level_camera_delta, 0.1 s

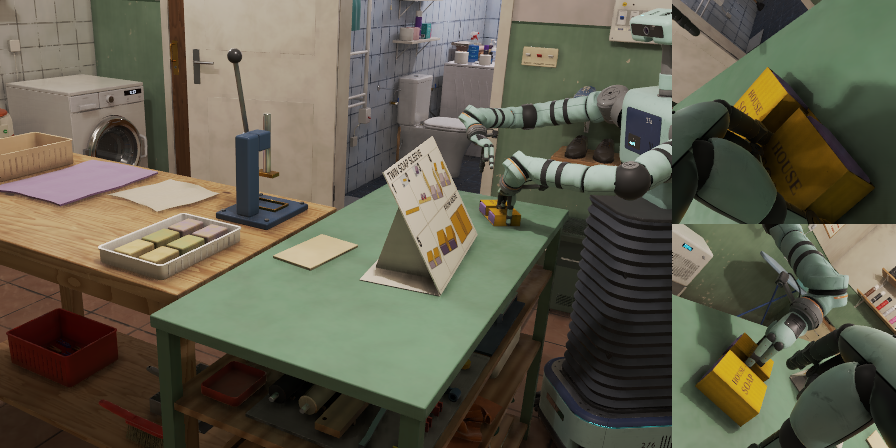R 495 531 2030, 4 93 -37, 9 -37 -92, 58, tips 12 -9 104, 13 87 105, 5 37 62. L 515 626 1832, 0 100 1, 10 1 -99, 40, tips 13 -3 106, 13 -72 107, 5 -38 56. Base. Camera 1504, 1 34 94, 100 -3 0

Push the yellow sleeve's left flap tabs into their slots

R500500500500500500499t500500500i500500500m500500500 L500503500499500500484t501477499i501518498m501501497 B500500500
